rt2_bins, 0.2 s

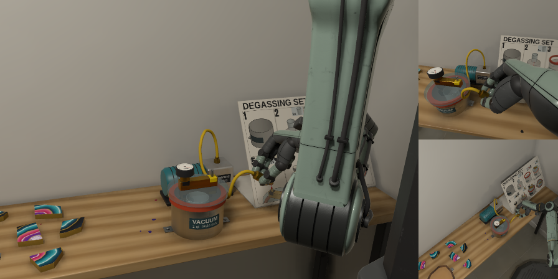R 434 -210 147, 32 45 -84, 90 -42 12, 14, tips 18 34 148, 30 66 150, 6 67 149, -13 51 67. Camera -235 414 578, 77 -53 -36, -56 -83 3

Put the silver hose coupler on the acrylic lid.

0 135 135 136 152 116 121 255 128 128 128 128 128 128 128 128 128 128 128 128
